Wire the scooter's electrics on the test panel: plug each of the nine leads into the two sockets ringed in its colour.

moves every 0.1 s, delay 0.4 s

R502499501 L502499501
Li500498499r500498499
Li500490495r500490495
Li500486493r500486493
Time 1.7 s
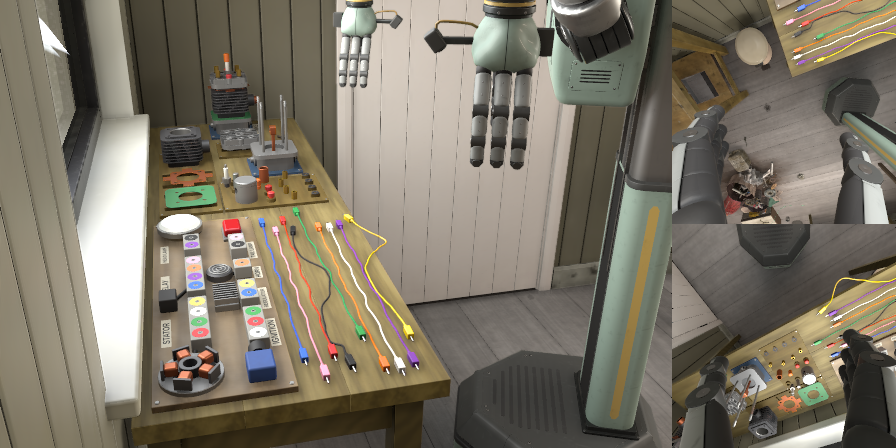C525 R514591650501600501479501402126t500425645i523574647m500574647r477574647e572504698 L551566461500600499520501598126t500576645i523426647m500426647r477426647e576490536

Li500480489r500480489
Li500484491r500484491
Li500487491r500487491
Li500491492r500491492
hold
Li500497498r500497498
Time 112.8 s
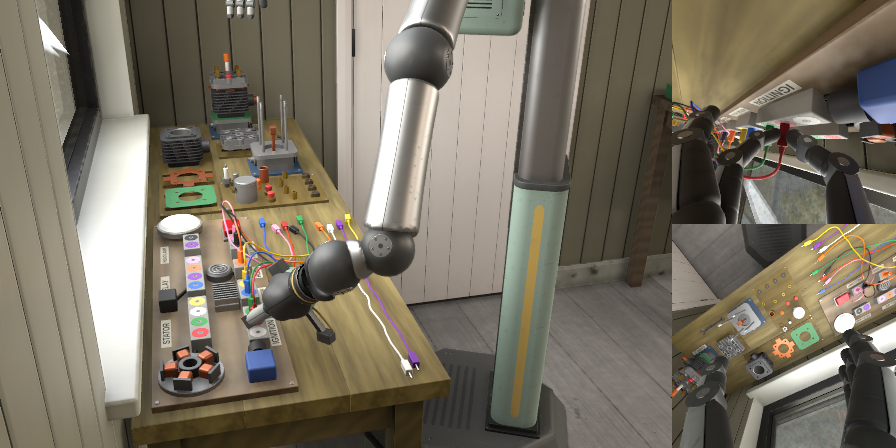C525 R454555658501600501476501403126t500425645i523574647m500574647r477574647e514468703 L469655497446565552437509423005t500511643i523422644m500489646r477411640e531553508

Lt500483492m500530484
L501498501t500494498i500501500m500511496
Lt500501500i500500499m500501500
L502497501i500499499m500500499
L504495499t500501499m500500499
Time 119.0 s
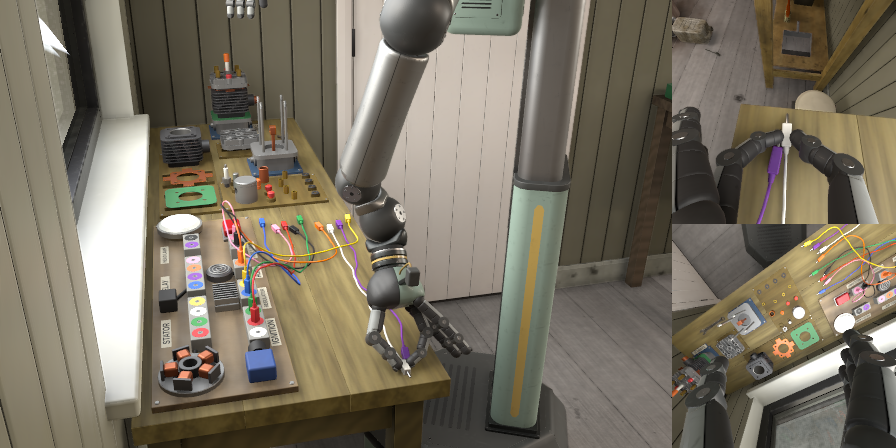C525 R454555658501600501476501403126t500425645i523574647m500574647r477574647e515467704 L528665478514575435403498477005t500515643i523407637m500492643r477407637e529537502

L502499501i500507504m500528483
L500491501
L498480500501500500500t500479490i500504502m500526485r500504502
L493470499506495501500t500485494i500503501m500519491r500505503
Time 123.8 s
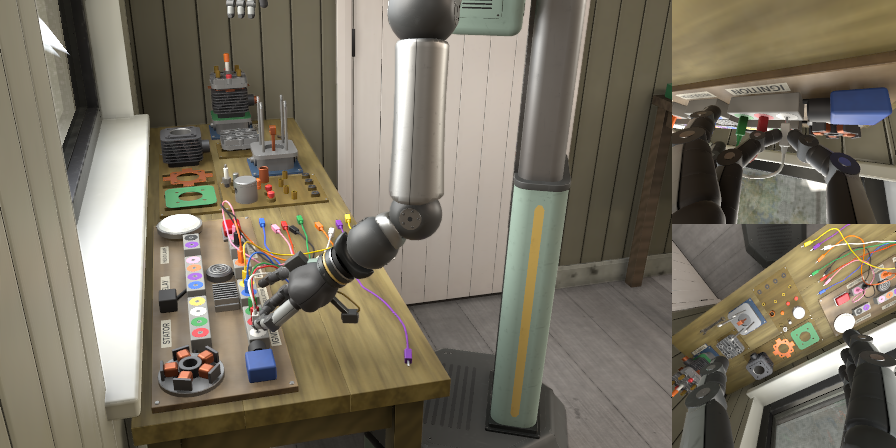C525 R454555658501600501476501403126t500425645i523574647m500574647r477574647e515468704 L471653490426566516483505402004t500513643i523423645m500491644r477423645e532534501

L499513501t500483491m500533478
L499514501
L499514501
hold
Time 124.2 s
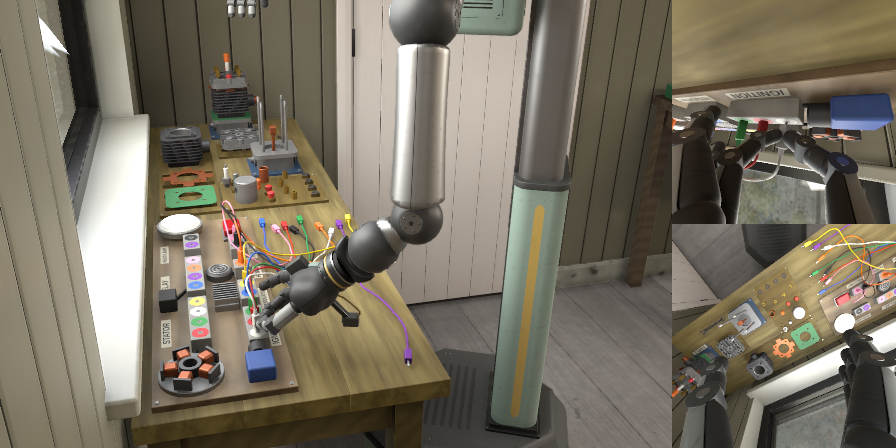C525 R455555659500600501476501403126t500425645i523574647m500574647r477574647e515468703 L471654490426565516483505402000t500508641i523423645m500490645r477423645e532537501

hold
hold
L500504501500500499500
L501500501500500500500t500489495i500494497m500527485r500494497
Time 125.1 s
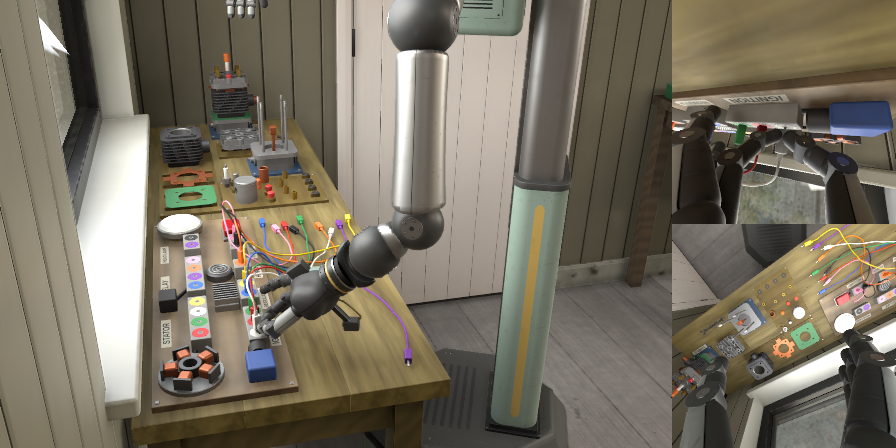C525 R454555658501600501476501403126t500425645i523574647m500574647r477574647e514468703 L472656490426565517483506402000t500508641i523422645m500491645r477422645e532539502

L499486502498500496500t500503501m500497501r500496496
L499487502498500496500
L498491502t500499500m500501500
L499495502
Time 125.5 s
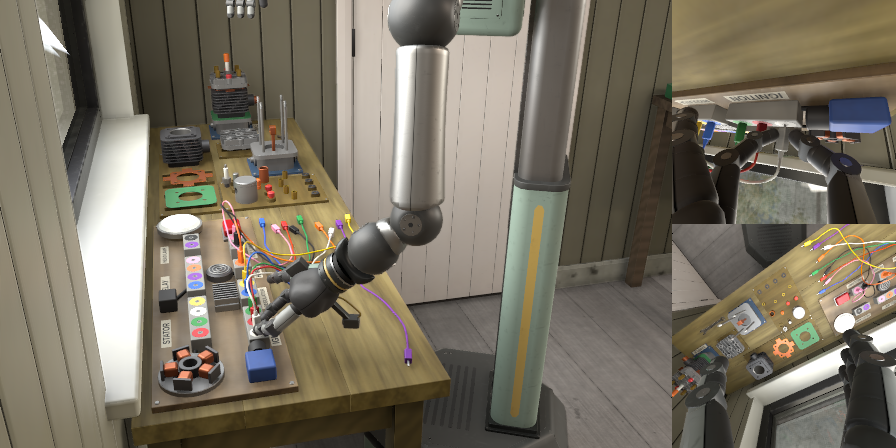C525 R454555658501600501476501403126t500425645i523574647m500574647r477574647e515468704 L471654490427567516483505402013t500516644i523404634m500485646r477402633e532535501

L500498502500501499500m500501500r500498498
L500499501
L501499500500500500500r500498498
Lr500495496
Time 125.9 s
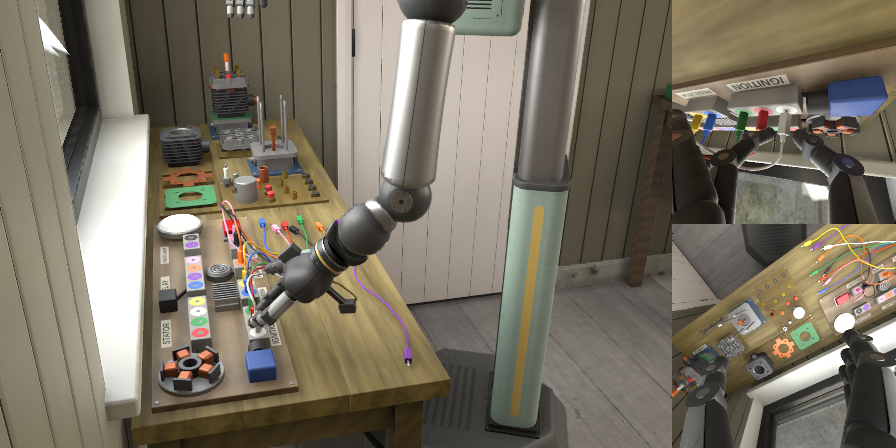C525 R454555658501600501476501403126t500425645i523574647m500574647r477574647e515467704 L470650490431571514484503401019t500519645i523397629m500482647r477401632e535527499

hold
hold
hold
L501497501t500496500m500504500
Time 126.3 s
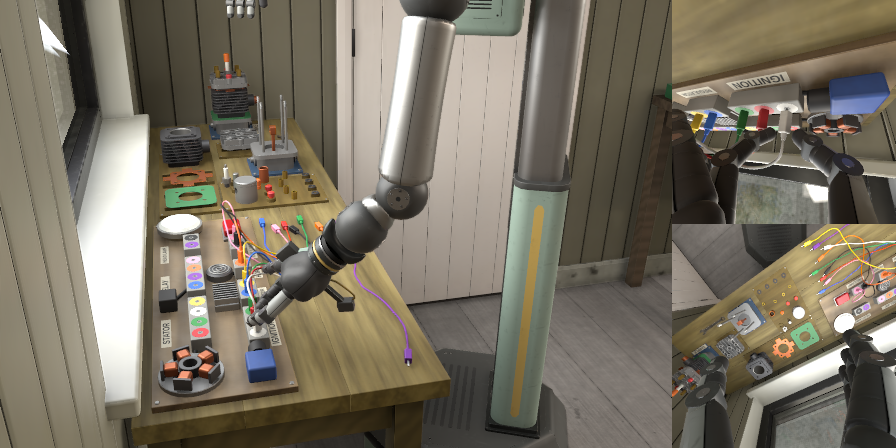C525 R454555658501600501476501403126t500425645i523574647m500574647r477574647e515467704 L470650490431571514483504402018t500519645i523397629m500483647r477403634e535526499

L501496501t500494500m500506500
hold
L501498500t500494500m500506500
Lt500498499m500503499
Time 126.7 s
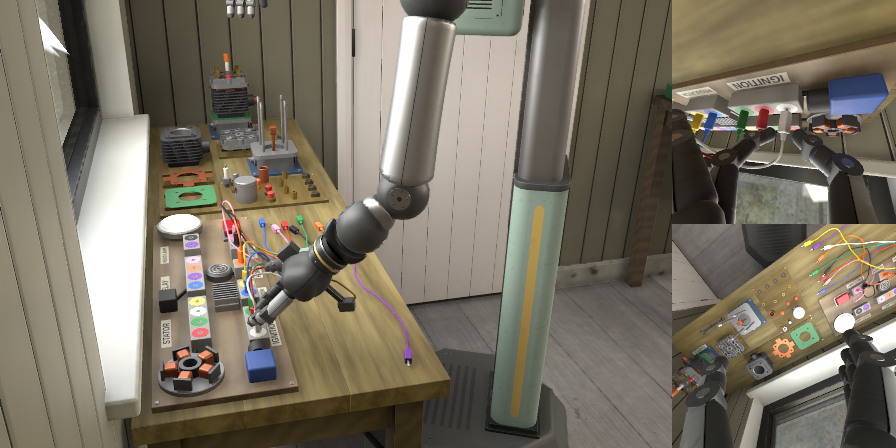C525 R454555658501600501476501403126t500425645i523574647m500574647r477574647e515467704 L470650490431571514483504402018t500519645i523397629m500483647r477399630e535526499

Lt500494497i500502501m500510495r500501500
Li500503503m500510495r500502502
Lt500493497i500503503m500510496r500502502
Li500506505r500501501
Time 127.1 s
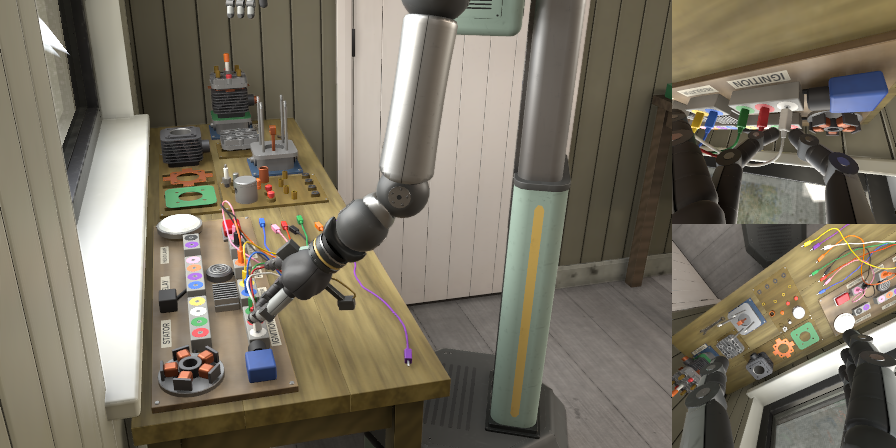C525 R454555658501600501476501403126t500425645i523574647m500574647r477574647e515467704 L470649490431571514483504402009t500514646i523397629m500487647r477398630e536526498

Lt500494498i500504503m500509497r500501501
Lt500493498m500510497r500502501
L502502501i500499499m500511496
L502505501t500492497m500512495r500501501
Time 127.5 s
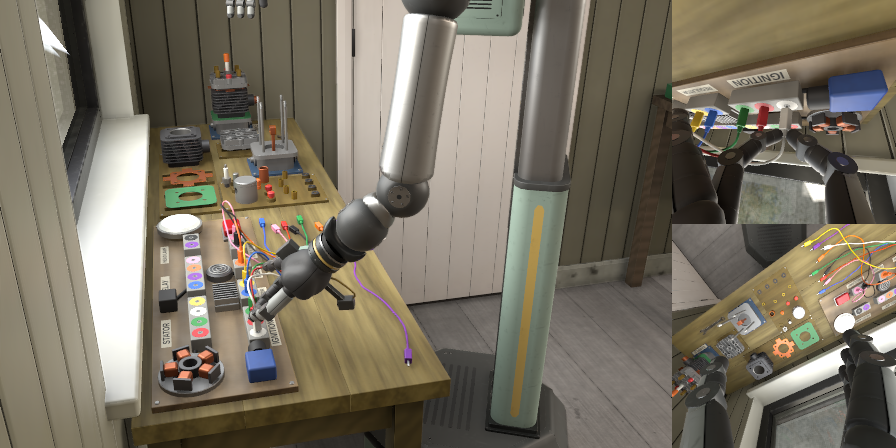C525 R454555658501600501476501403126t500425645i523574647m500574647r477574647e515467704 L470649490431571514483504402003t500512644i523399631m500491645r477401633e536526498

L503508500t500491496m500513494r500504503
L503510500m500514494r500505504
L503513500t500490496m500515493r500502502
L504515500t500489496i500497498m500516493r500501501
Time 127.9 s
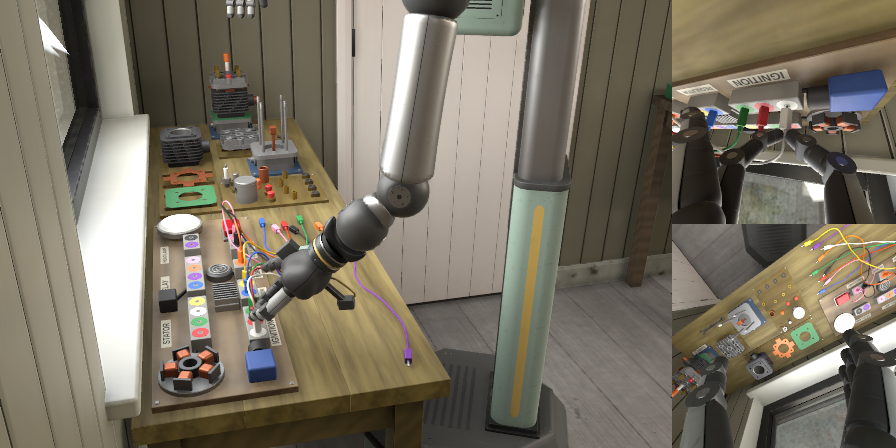C525 R454555658501600501476501403126t500425645i523574647m500574647r477574647e515467704 L470649490431571514483504402001t500511644i523407637m500492646r477404634e535526499

L503514500t500489495m500517492
L504516500t500488495i500498498m500519492r500499499
L504517501t500488494i500499499m500520490
hold
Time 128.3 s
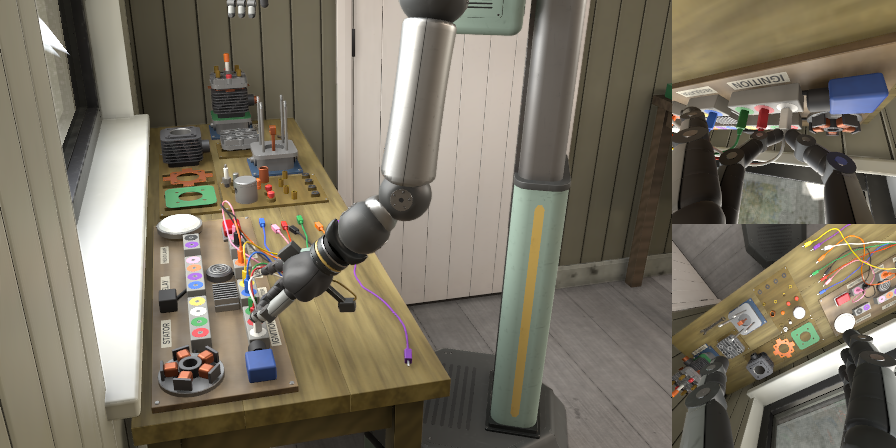C525 R455555659500600501476501403126t500425645i523574647m500574647r477574647e514468703 L470650490430570514483503401000t500510644i523407637m500492645r477407637e534528499

Lt500486493i500503502m500522489r500499499
hold
L503515501t500485493i500505503m500524488
L502508501t500484492i500504503m500525487r500498498
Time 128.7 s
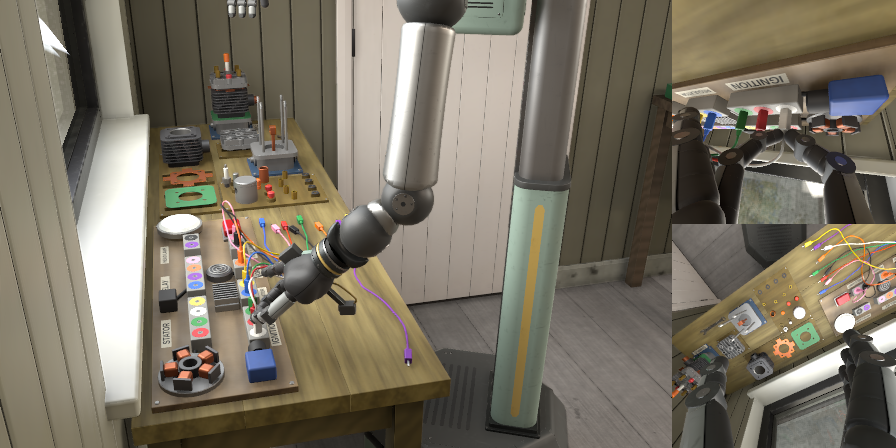C525 R455555659500600500476501403126t500425645i523574647m500574647r477574647e514468703 L470650490429569515483503401000t500509644i523406636m500492645r477407637e534530500

L500501502i500504503m500526486
L499498502t500483491i500504503m500527485
L499496502t500482491i500502501m500528484r500497498
Lt500481490m500529483
Lm500530482r500497498
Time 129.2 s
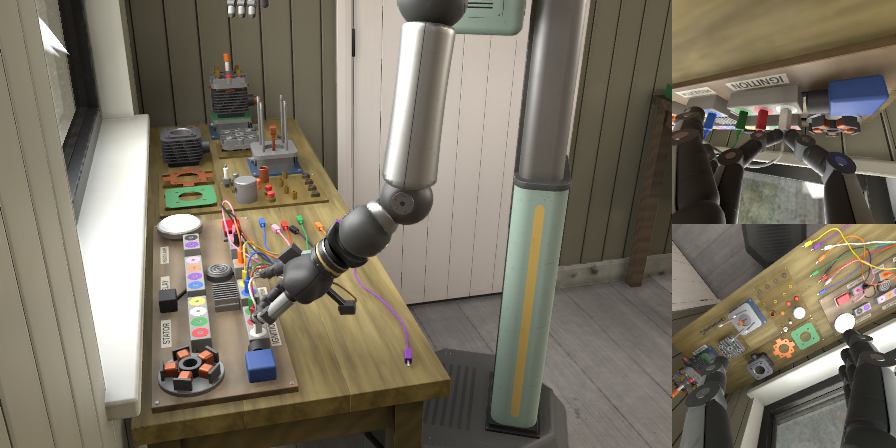C525 R455555659500600501476501403126t500425645i523574647m500574647r477574647e514468703 L470650490430570515483504401000t500509643i523410639m500492644r477410639e534529499

Lt500480489i500502501m500531481
Lt500482491i500504502m500527485r500500499
Lt500483491m500526485
Lt500488494i500498499m500519490r500496497
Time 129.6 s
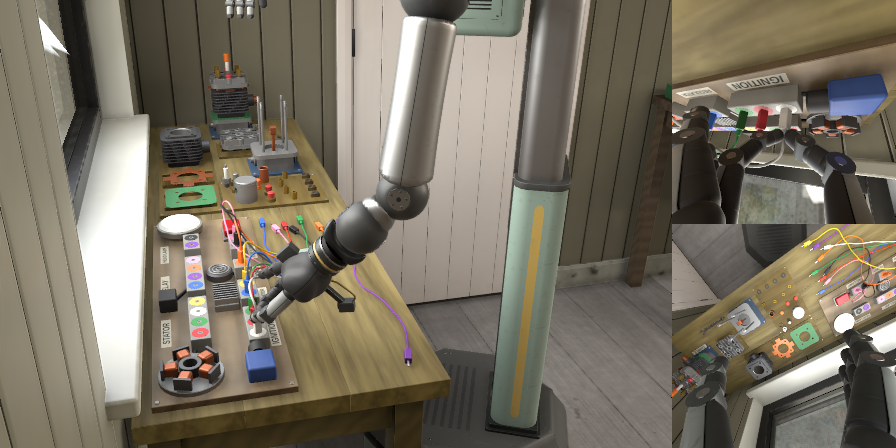C525 R454555658501600501476501403126t500425645i523574647m500574647r477574647e515468704 L470650490431571515483504402000t500509643i523413641m500492645r477411640e535526499

Lt500498499i500488492m500504498r500492494
Lt500506501i500485490m500494501r500484488
Lt500507501i500487491m500492502r500487490
Lt500507501i500490492m500492502
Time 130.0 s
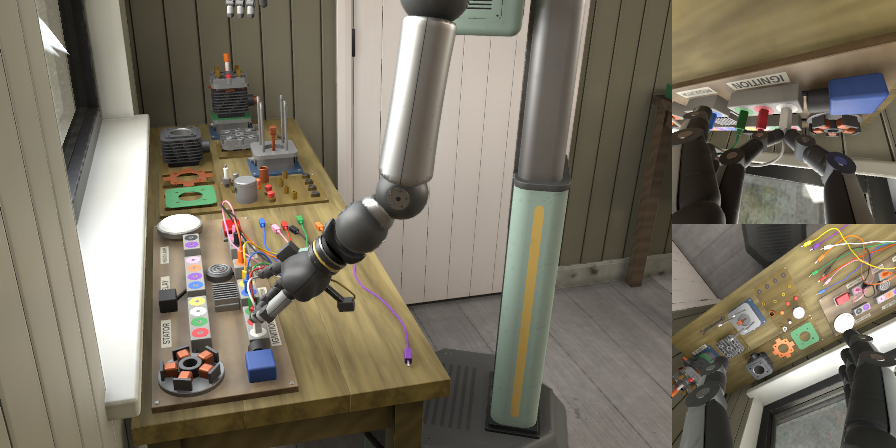C525 R454555658501600501476501403126t500425645i523574647m500574647r477574647e515467704 L470650490431571514483504402000t500510644i523416642m500493645r477413641e535526499

Lt500504501m500495501
Lm500499500r500497497
hold
L503498500
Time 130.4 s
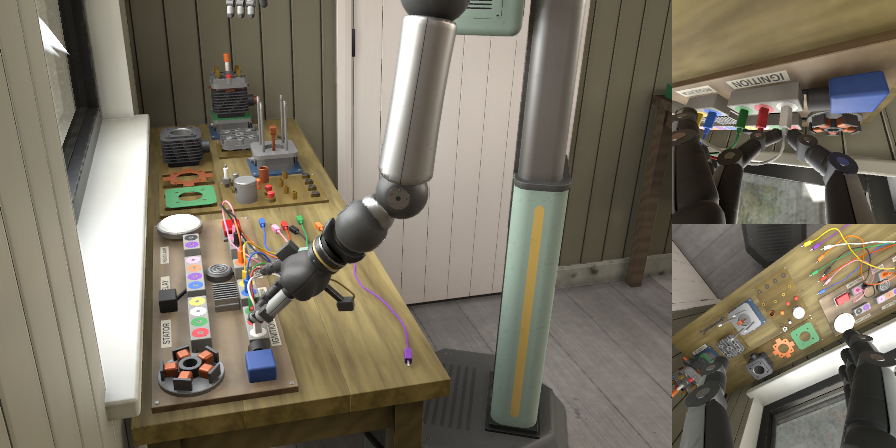C525 R454555658501600501476501403126t500425645i523574647m500574647r477574647e515467704 L470649490431571514483503402007t500513644i523403634m500489646r477403634e535526499

L505496500t500499500
L512490498
L519483493500501500500
L525475481499505498500
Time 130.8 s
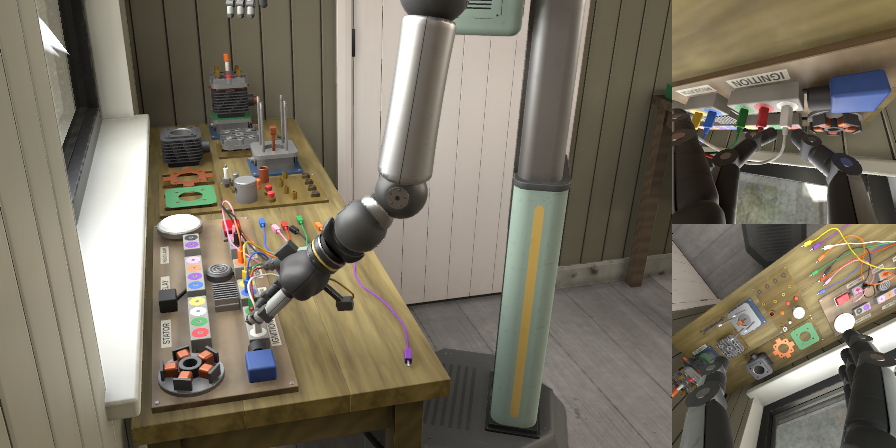C525 R454555658501600501476501403126t500425645i523574647m500574647r477574647e515467704 L470649490431571514483504402015t500517645i523399630m500485647r477399630e535526499

L526471474498509497500
L521481485498514495500
L514494504498518494500
L504502527497521493500
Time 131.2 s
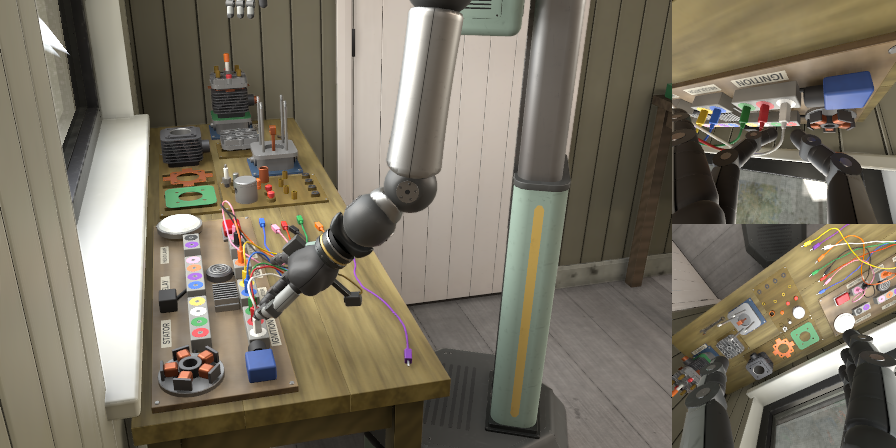C525 R454555658501600501476501403126t500425645i523574647m500574647r477574647e515467704 L474646489431571515483504402014t500516645i523399630m500485647r477398629e538522498

L497502543495522493500
L495501552494523493500
L496500553494524492500
L496501551493524493500
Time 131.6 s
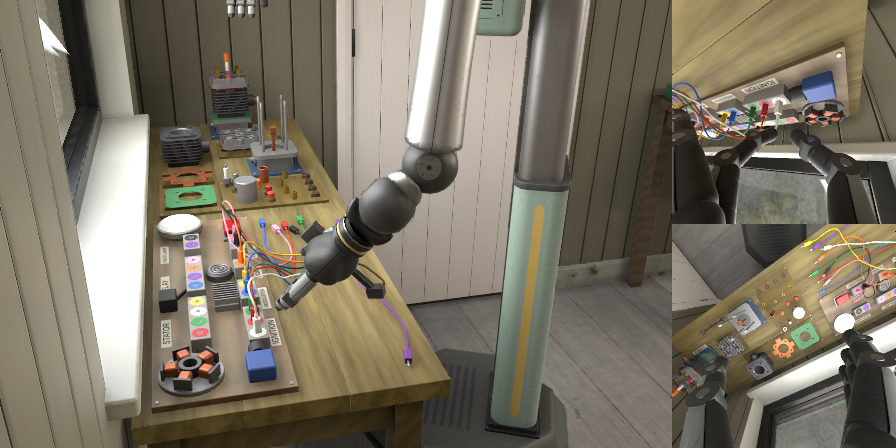C525 R455555658500600501476501403126t500425645i523574647m500574647r477574647e515468704 L483639485442577527461503408014t500516645i523399630m500485647r477398629e542513497

L496502550493524494500
L496502551493524494500
L496502553492523495500
L496502555492521496500
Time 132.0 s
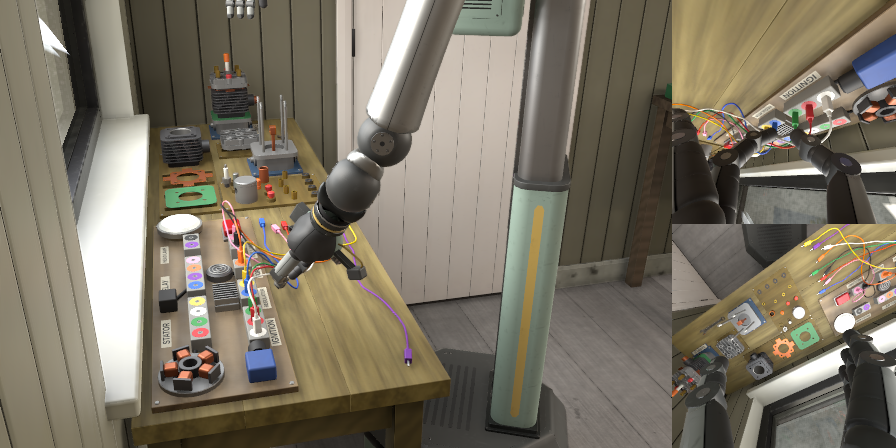C525 R454555658501600501476501403126t500425645i523574647m500574647r477574647e515468704 L481640504460584536435502424014t500516645i523399630m500485647r477398629e542509497

L496502556493519497500
L496502559495515498500
L497503561496510499500
L496504563498505499500
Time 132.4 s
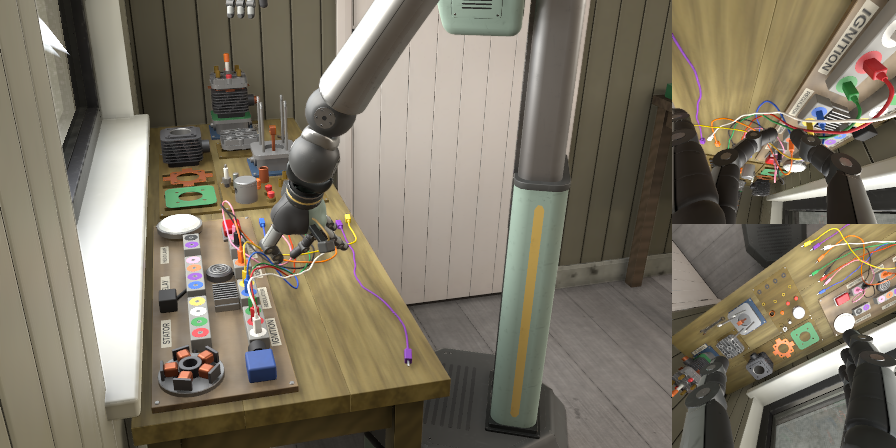C525 R454555658501600501476501403126t500425645i523574647m500574647r477574647e515467704 L479641526480590538413501451014t500516645i523399630m500485647r477398629e538511498

L496504564e476532512
L496506565
L495507564
L497509561
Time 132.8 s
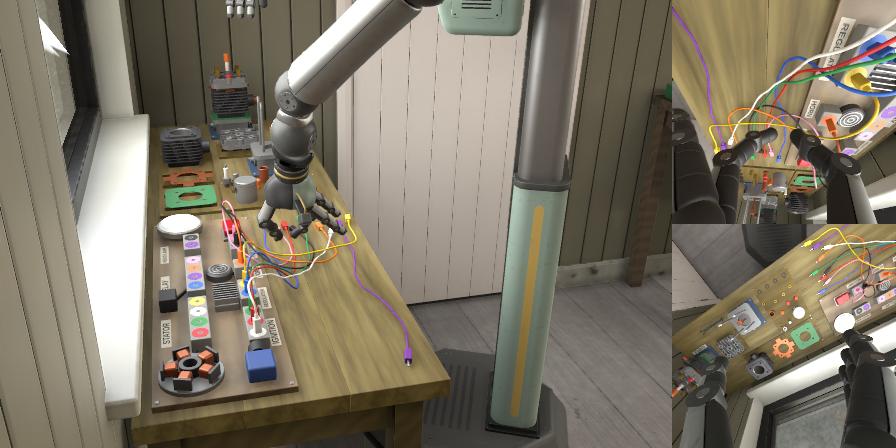C525 R454555658501600501476501403126t500425645i523574647m500574647r477574647e515467704 L477643551491594533404500473014t500516645i523399630m500485647r477398629e532522499

L497509556
L498509548
L498509540
L499507530
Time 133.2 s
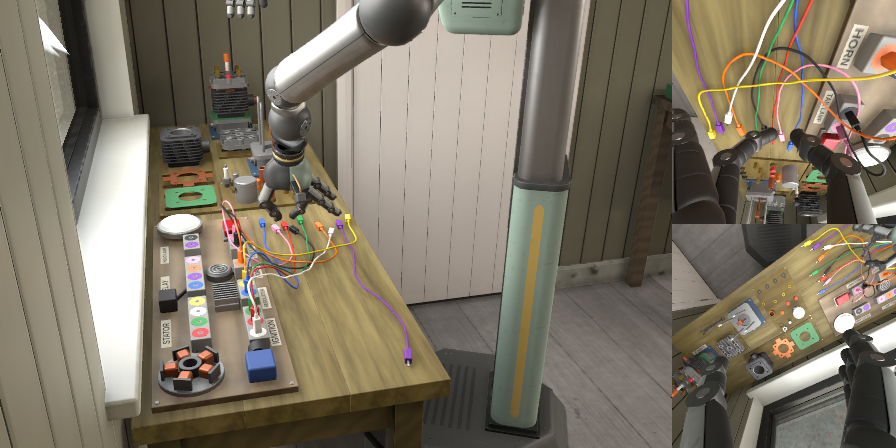C525 R454555658501600501476501403126t500425645i523574647m500574647r477574647e515467704 L475645578492594533403501474014t500516645i523399630m500485647r477398629e521536506

L500505521
L501502511
hold
hold
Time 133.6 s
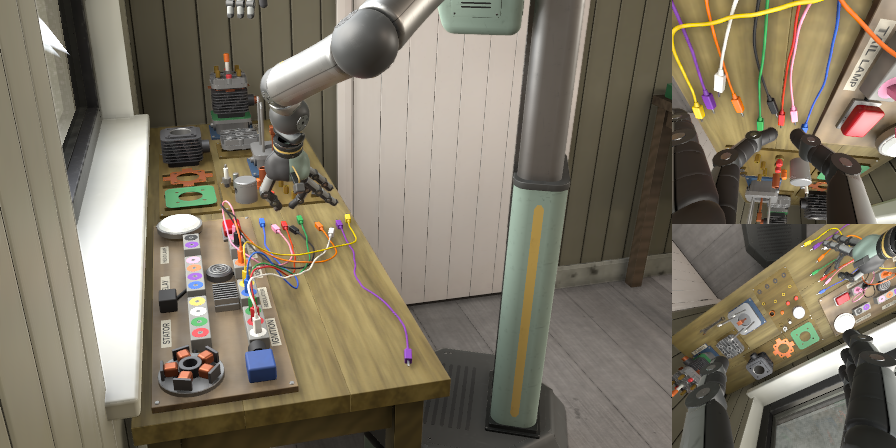C525 R454555658501600501476501403126t500425645i523574647m500574647r477574647e515467704 L473650600492594533403501474014t500516645i523399630m500485647r477398629e512549516

L500503505505499502500t500502500m500499500
L498509509511499504500t500503500m500497500
L498513510516499506500
L498515509519498507500
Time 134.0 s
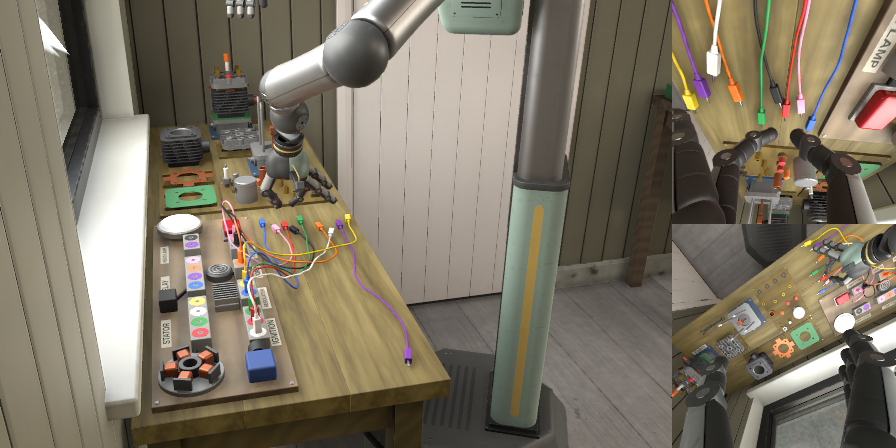C525 R454555658501600501476501403126t500425645i523574647m500574647r477574647e515467704 L473651605492594533404501474014t500516645i523399630m500485647r477398629e509553519

L498518506517498507500
L499519503514499506500
L501516502e503510504
L502512500503500501500e499506504
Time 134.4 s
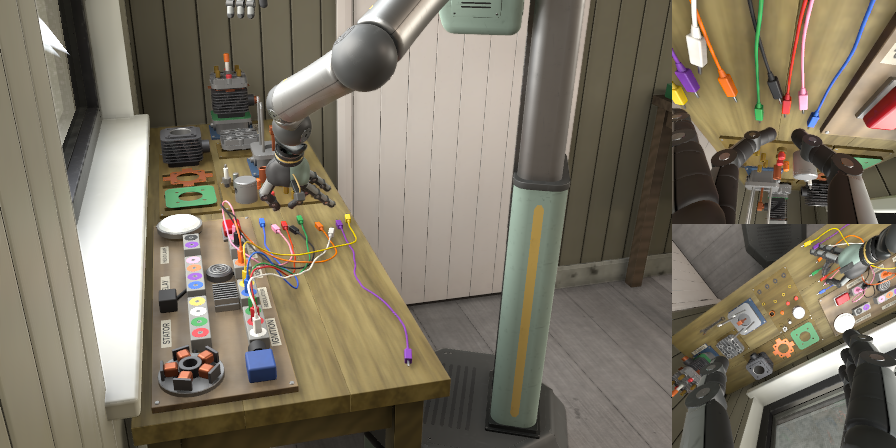C525 R454555658501600501476501403126t500425645i523574647m500574647r477574647e515467704 L472655609487588546404500473018t500518645i523399630m500483647r477398629e513554517

L502506495
L505502490
L505499487
L506499486
